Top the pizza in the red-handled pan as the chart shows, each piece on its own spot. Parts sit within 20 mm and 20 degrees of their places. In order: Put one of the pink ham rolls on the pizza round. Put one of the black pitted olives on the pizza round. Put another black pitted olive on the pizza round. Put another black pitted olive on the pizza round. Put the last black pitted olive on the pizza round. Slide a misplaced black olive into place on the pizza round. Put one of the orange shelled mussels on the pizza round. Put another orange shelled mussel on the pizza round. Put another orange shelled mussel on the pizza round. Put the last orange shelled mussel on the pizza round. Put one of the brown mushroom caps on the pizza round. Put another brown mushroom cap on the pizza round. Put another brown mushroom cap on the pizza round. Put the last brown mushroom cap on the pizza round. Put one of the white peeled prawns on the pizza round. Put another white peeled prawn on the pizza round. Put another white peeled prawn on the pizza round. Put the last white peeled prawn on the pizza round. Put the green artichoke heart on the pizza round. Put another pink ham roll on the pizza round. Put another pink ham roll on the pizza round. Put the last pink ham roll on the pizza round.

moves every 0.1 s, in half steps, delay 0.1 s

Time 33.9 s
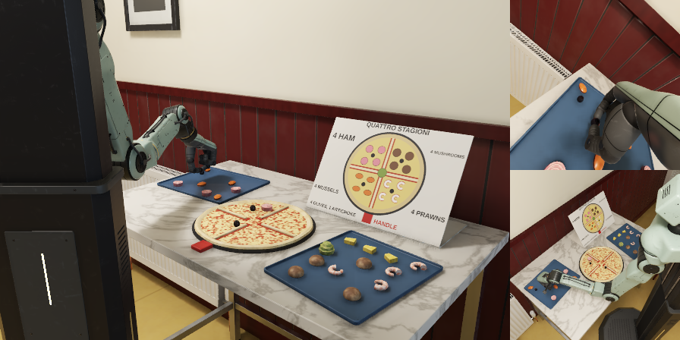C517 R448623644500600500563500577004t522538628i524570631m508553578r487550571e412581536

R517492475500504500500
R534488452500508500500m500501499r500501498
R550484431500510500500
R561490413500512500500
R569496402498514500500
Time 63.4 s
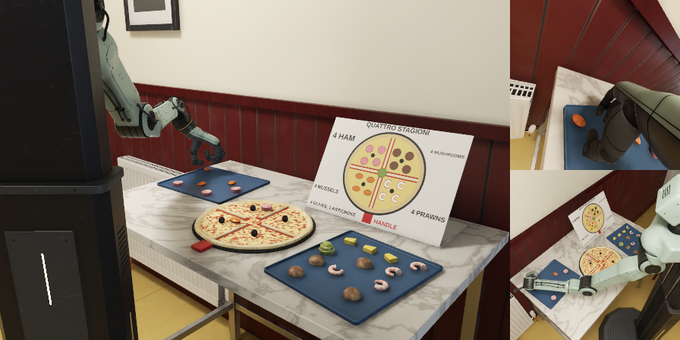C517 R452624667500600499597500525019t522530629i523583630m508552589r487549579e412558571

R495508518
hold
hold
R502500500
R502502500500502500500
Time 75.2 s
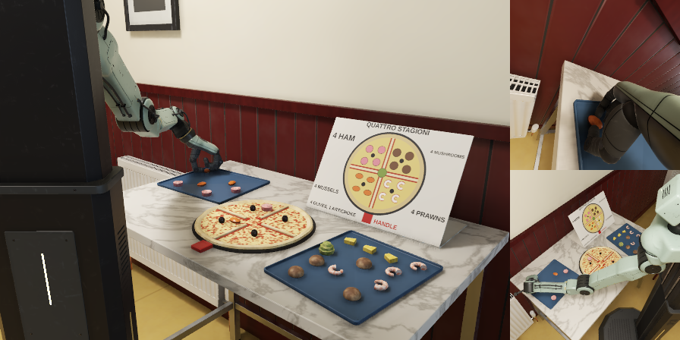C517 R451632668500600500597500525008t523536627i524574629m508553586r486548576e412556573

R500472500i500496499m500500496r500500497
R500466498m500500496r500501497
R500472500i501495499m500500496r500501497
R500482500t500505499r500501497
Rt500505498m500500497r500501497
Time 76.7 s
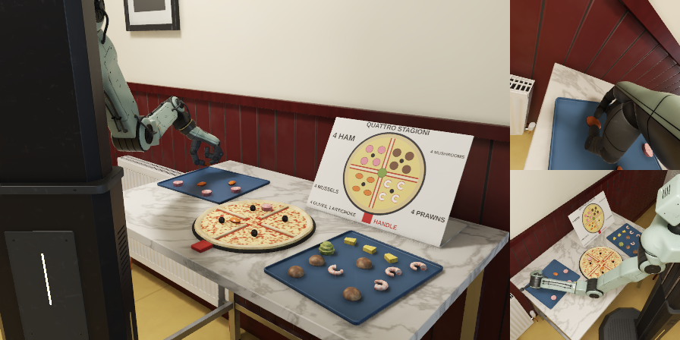C517 R454620654500600501595500533006t522538629i524573630m508554576r486552567e412571556

R519498407498486500500
R522500395498484500500
R524500385498484500500
R526502376498484500500
R527502374500482500500
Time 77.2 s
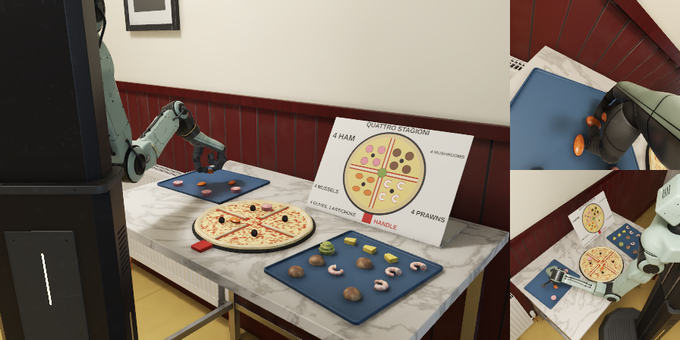C517 R459620629500600500589500545006t522538629i524573630m508554576r486552567e411582533

R527502374500482500500
R526502376498482500500
R526502376498482500500
R526502376498482500500
R524500383498484500500t501506497
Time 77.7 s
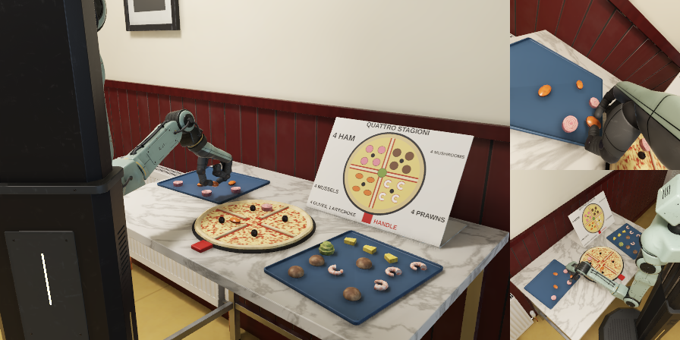C517 R467620591500600501579500561006t522538629i524573630m508554576r486552567e402588499

R522500393498486500500
R521502401498486500500
R519502409498486500500
R519500413498488500500
R518504421498490498500
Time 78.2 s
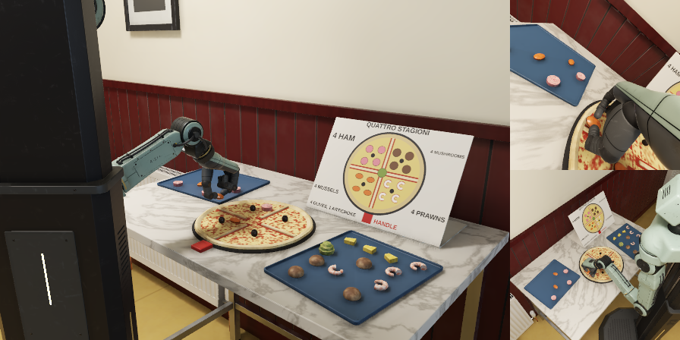C517 R472620566500600501571500571006t522538629i524573630m508554576r486552567e391587490

R514514431498490498500
R510526453498492500500
R505538476
R502536492
R502526498i500495498
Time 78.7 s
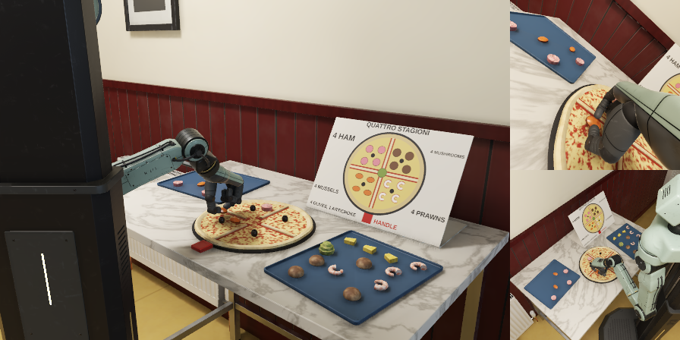C517 R475626552500600500566500575006t522538629i524573630m508554576r486552567e383585490

R500516500t501503499i500498499
R500508500t500499500i501500500
Ri501501500
Ri500501500
Rt500498500i499501500
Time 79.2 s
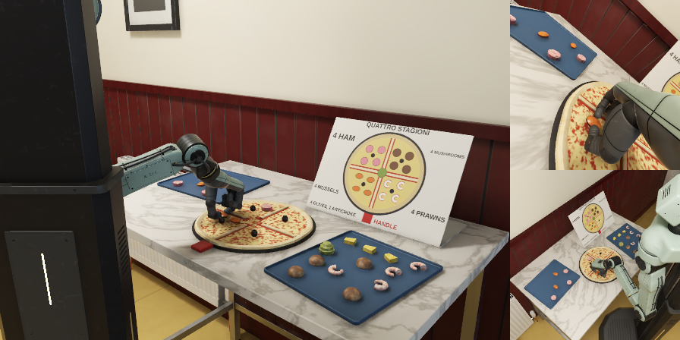C517 R475629552500600500566500575008t522537628i525574630m508554576r486552567e382585490

Rt500498500i499502500
Rt500494502i499505500
Rt500496501i500506500
Rt500498500
R500490500
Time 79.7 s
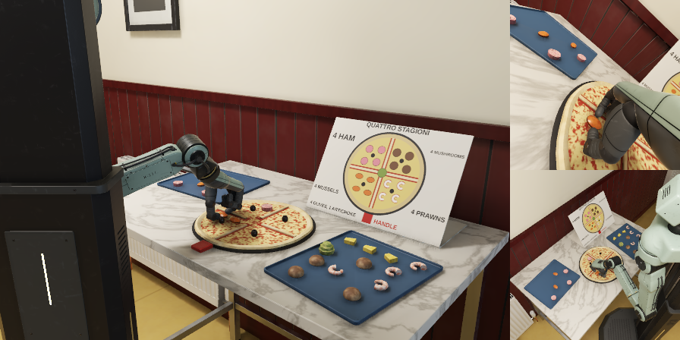C517 R475629552500600500566500575015t522532630i524579630m508554576r486552567e382585490

R500478500t500499499i499504500m500499502r500499502
R500466504t500497500m500499507r500498506
R500458508500502500500i499502500
R501466528500512500500m500500507r500499506
R503482550500520500500m500500507r500499506
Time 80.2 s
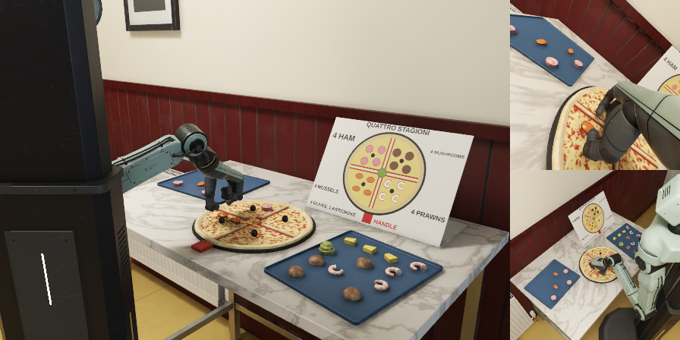C517 R475621555500600500569500572019t522530629i523583630m508552583r486550573e385586490

R504492568500526500500m500500506r500499506
R502498574500530500500m500500504
R502500578502530500500r500499502
R502500584502532500500m500500501
R501500590500536500500
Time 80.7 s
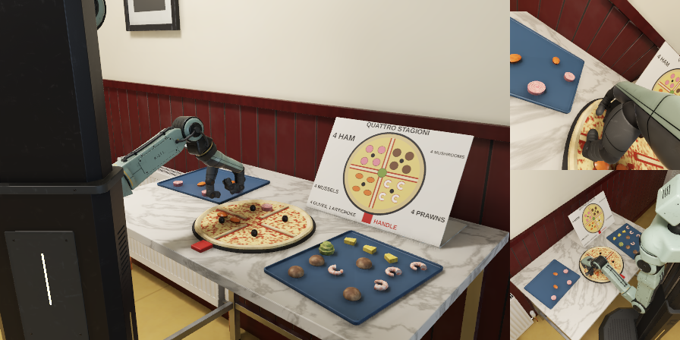C517 R476620573500600500585500553019t522529629i523583630m508552589r486549579e395587492

R501500598500540500500
R504500608502542500500
R504498612502544500500
R502500610500544500500
R502504604500542500500
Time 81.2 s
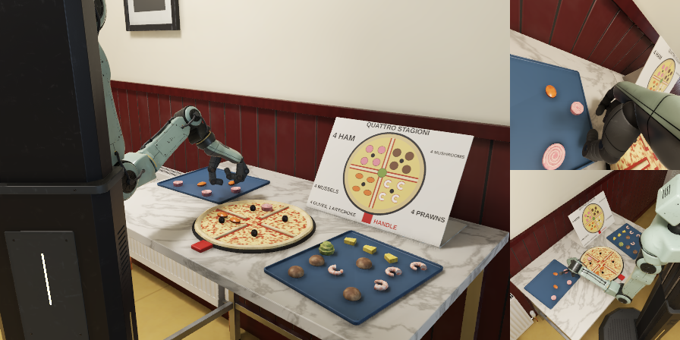C517 R476621605500600500599500512019t522529629i523583630m508552590r486548579e412585521

R501510596502538500500
R503514586502534500500
R502516576500530500500
R501514558500522500500
R500510538502516500500
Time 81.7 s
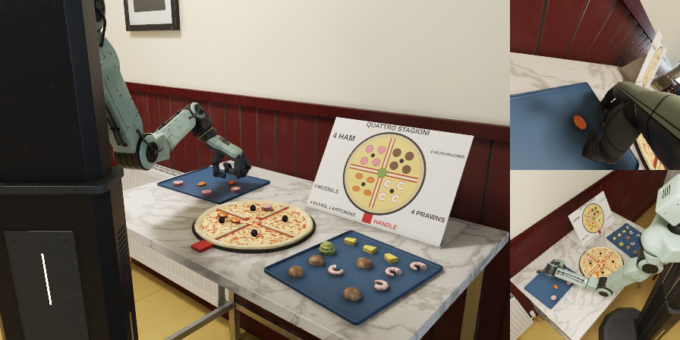C517 R477624627500600499598500481019t522529629i523583630m508552590r486548579e419574548

R501506518502508500500
R500502504
R500502500
hold
hold
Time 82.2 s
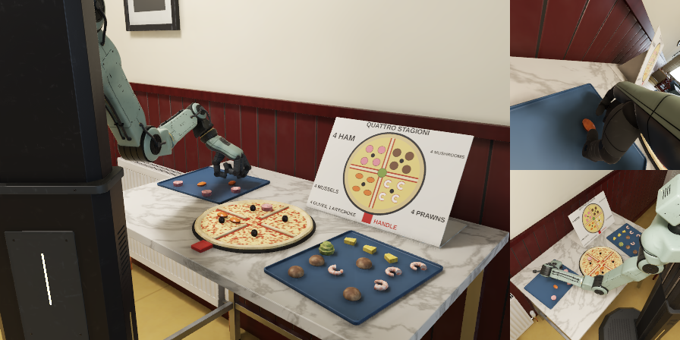C517 R477626630500600500597500477019t522529629i523583630m508552590r486548579e419573551

hold
R500508500500504500500
R500516502500506500500
R500520502500504500500
R500524502t500502500i500499501
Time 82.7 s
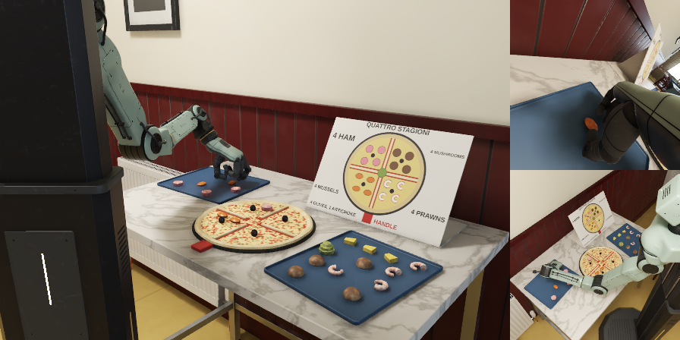C517 R477628630500600500597500475019t522529629i523583630m508552590r486548579e419572552

R500520500t500506500i500495501
R500512500t500509500i501492500
Rt500510500i501490500
Rt500508500i501495500
Rt500499500i500499500
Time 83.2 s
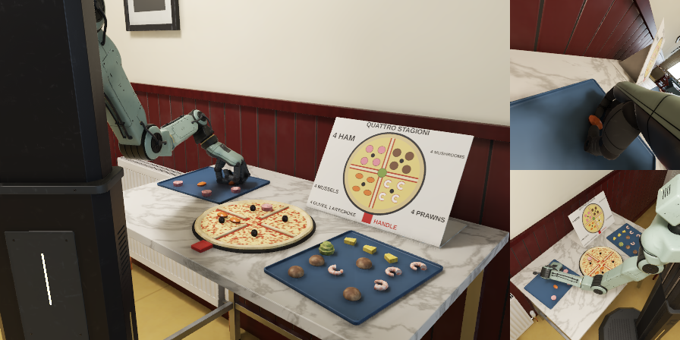C517 R477631630500600500597500474007t522538629i524576631m508552590r486548579e420572552

Rt500495498i500498498m500500499
Rt501497497i501495497m500500496r500500497
Rt501501498r500500496
Rm500500496
R500492500t500505499i500496500m500500496r500500497
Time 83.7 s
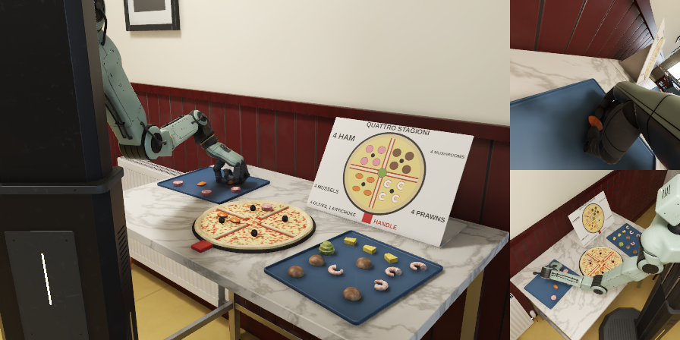C517 R477632630500600500597500474008t523535628i524573629m508552586r487548576e419572552

R500482500t500505499m500500496r500500497
R500472500i501495499m500500496r500500497
R500468498t500506498i501494498m500500496r500501497
R500472498m500500496r500501497
R500482500m500500497r500501497
